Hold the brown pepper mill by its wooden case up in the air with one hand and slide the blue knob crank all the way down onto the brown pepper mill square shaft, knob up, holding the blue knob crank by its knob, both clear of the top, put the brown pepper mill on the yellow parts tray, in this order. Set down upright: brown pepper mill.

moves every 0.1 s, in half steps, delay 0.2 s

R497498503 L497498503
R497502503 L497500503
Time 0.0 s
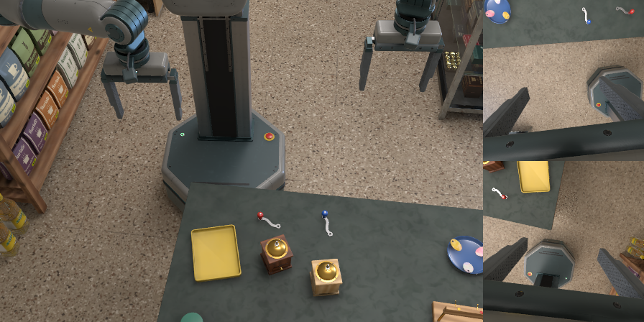C553 R437721446500600500400500504128e363666486 L580716462500600500400500504128e605635543

R497510503e504514499 L497510503e497512492
R497524503e504528499 L497522503e497526494
R499540501e504544499 L499538504e497542494
R499552501e503554497 L499550501e499550493
R499560501e503560497 L499558501e500554492
R497556503e501558499 L497556503e500552492
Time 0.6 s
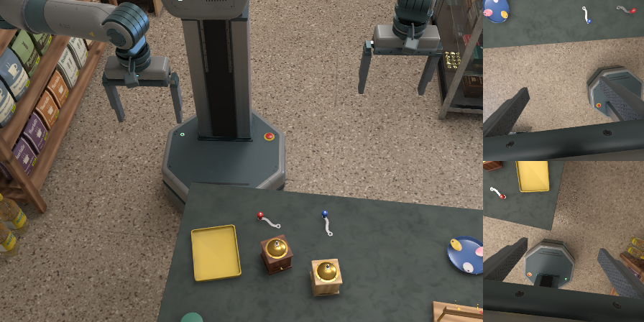C553 R437726446500600500400500504128e363672486 L580721462500600500400500504128e605641543

R497550503e501554499 L497552503e499550493
R497544503e503550500 L497544503e497548494
R499548504e504552499 L499548504e497550494
R497548503e504552499 L497546503e497550494
R499550501e504554499 L499548501e497550494
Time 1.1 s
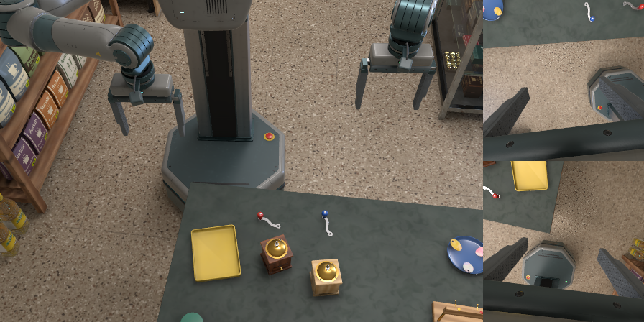C553 R437738446500600500400500504128e363683486 L580733462500600500400500504128e605652543

R499548501e504554499 L499548501e496552493
R499552501e504556499 L499550501e497554494
R499552504e503556497 L497552503e499556493
R497548503e501554499 L497548503e499552493
R497546503e501552499 L497546503e497548494
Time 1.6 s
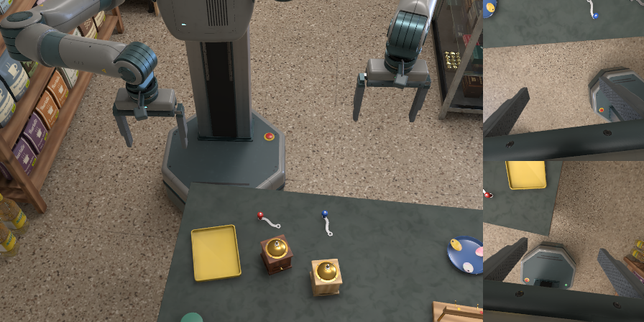C553 R437749446500600500400500504128e363695486 L580745462500600500400500504128e605664543

R497546503e501552499 L497546503e497548494
R497548503e504552499 L497544503e497548494
R499540501e504548499 L499540501e496548496
R499528501e506538500 L500528503e496540496
hold
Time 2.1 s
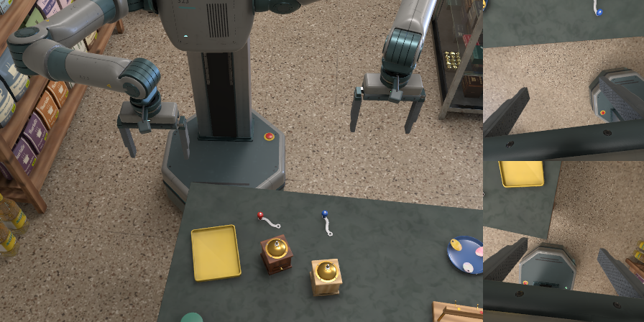C553 R437759446500600500400500504128e363704486 L580755462500600500400500504128e605673543

hold
R497500503
hold
hold
hold
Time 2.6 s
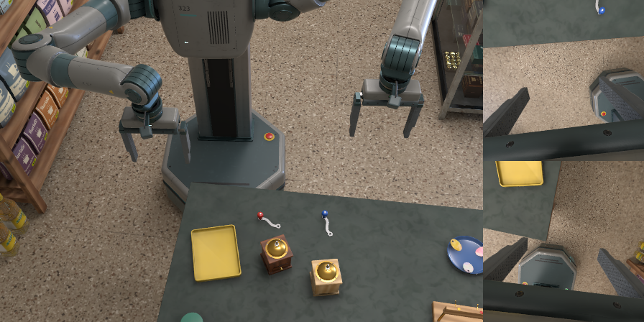C553 R437763446500600500400500504128e363708486 L580758462500600500400500504128e605677543

R508500497497498500460 L494504497497502500460
R523502489496496499460 L487508490496506501460
R546504473490492499472 L476520479490514504460
R570508457486490497500 L466530466486522506460
R593510443479486496500 L457542455480530509469
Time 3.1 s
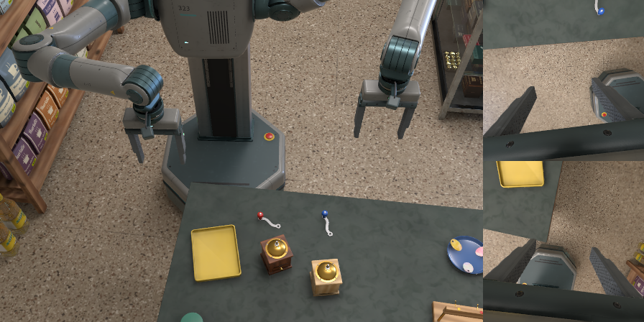C553 R439763445500600499400500503088e365708486 L579759462500600499400500506088e605678543

R606512436476484496500 L452548449479534510500
R614512430475482495500e596504480 L446550447477534511500
R615512429475482495500 L446550444476536510500
R617512427473480496500 L444550445475536511500
R617512427472480495500 L444550445475536511500
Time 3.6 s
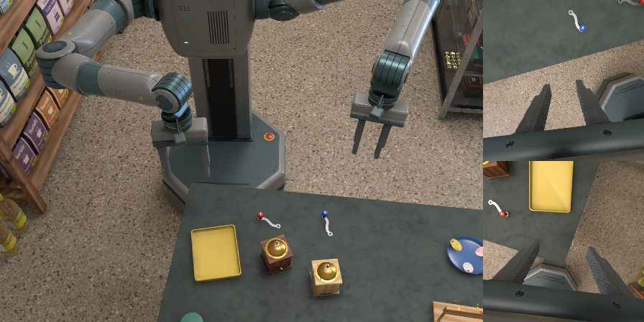C553 R458766433503599486400502493086e381710481 L570768452492599488404496527045e606684538

R617512427472480495500 L444550445475536511500
R617512427473482493500 L443548444475536511500
R617510427472482495500e609522501 L443548447475536511500
R617510430473482496500e613524508 L443548447475536511500
R608508436475484495500e608524511 L449544452476532510500
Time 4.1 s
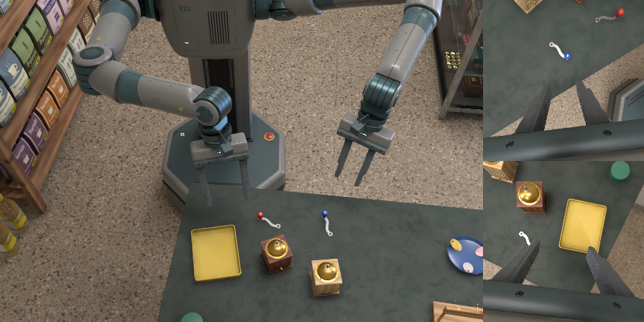C553 R487769415510594467403502477086e408714479 L557781438478594474417496555045e607694530

R594506444477486494500e596526513 L456538456480528509500
R568504457482488496500 L466528469484522507500
R545500471486492497500 L474516480489514506500
R521498487 L486506492
L493500496496502501500
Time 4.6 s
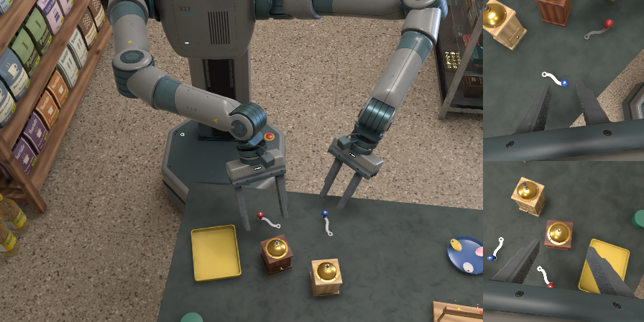C553 R507771403516588456406500467086e425717481 L548790429466588467430499571045e607702524

hold
R499498501 L499498501
hold
hold
hold
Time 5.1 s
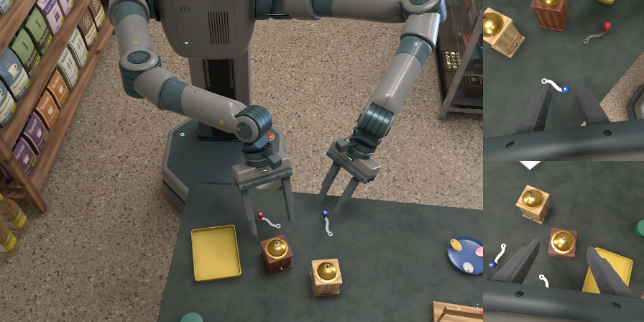C553 R510771400517587453406500465086e428718481 L547791428463587466432500573045e607703523

hold
R496496504 L496496504
L496494504
R496496504 L496494504
R497496506
hold
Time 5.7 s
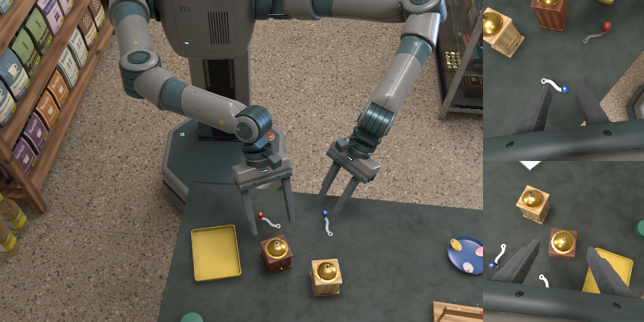C553 R510771401517586453406500465086e428718481 L547791428463587466432500573045e607703523

hold
hold
R497504500 L496502501
R499514496 L496506501
R501534493 L493516499
R504548487 L493524496
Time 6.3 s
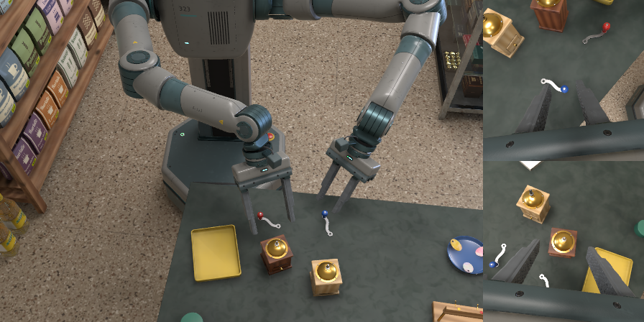C553 R510771401517586453406500465086e428719481 L546791428463586466432500573045e607703523

R504560484 L491530494
R504562482 L491532494e486506475
R504558484 L491528497e483498475
R504550487 L491524497e481494476
R501542490 L493520499
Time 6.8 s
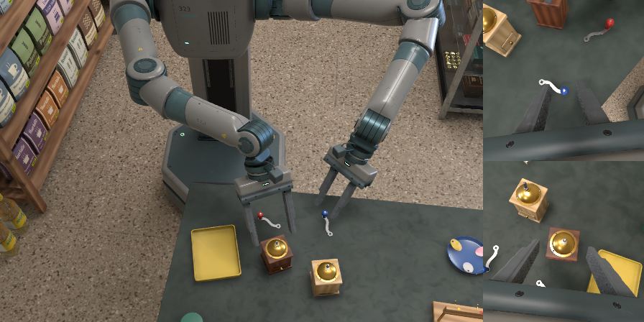C553 R511783397517587453406500465086e432727481 L545797426463587466432500573045e605704519

R501534493 L494516500
R500524497 L496512501
R500514500 L497506500
R497506500
hold
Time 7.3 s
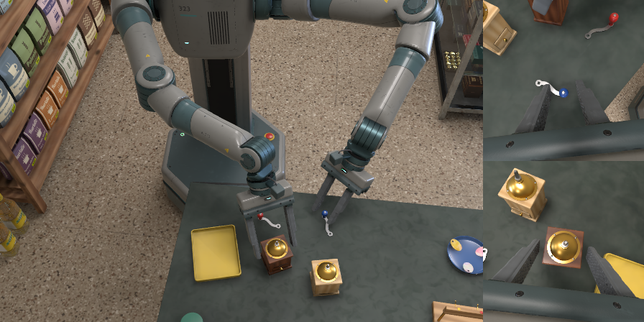C553 R512792395517587453406500465086e435731482 L544801426463587466432500573045e603704517

hold
R497496503500500500460 L497498503500500500460
R499496504500500500460 L497498503500500500460
R499496504500500500460 L497498503500500500469
R497496503500500500490
